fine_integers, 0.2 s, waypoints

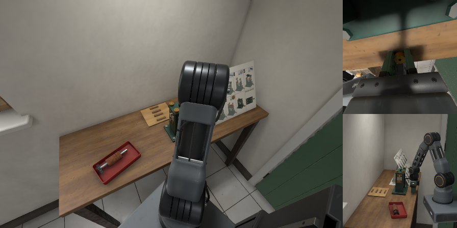R 225 -272 776, 0 0 -100, -31 -95 0, 23. Base. Head -45 46. Camera -3 109 1443, 49 -49 -72, -71 -70 0
22466,-27196,77613,-30975,4975,34,2314,0,0,0,-7897,8006

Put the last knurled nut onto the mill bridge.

22466,-27196,82613,-31342,1519,33,0,11,-2,5,-7810,8003
